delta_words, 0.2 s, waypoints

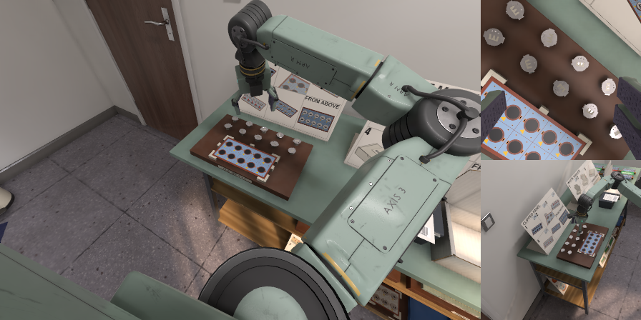R 46 352 514, 11 96 27, 98 -15 13, 97. Base. Camera 518, 0 77 64, 100 0 0

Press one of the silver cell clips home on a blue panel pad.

R left 32 down 31 away 22 tipnear 7 ccw 23 tipright 3 close 35 B500500500
